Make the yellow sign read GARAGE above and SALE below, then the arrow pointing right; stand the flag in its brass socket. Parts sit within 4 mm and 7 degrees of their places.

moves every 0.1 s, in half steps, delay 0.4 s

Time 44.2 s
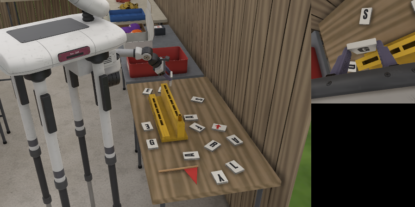C531 R513733725562575521506522403055e388687704

R496514508
R500504503500500500500
hold
hold
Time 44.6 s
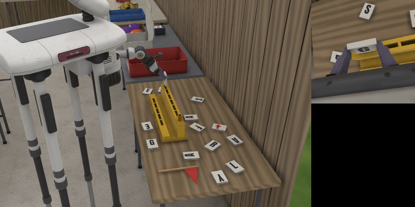C531 R507735729564575516519505402055e382692700

R503510497
R506520495502502499500
R506520495
R503514497
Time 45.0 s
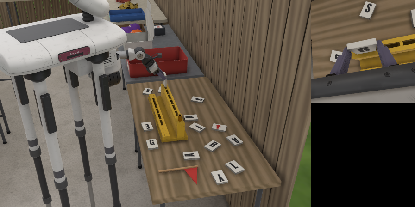C531 R507736730564575517519505402055e382693700

R502512499
R499512498
R499508498
hold
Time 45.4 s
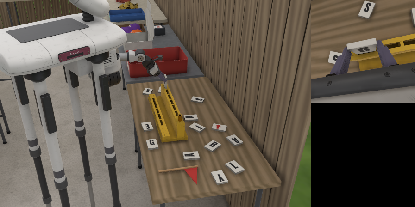C531 R508740729565575516518506402055e383695700

hold
R501508502496500501500
R500516503494500499500
R500518503493500498500
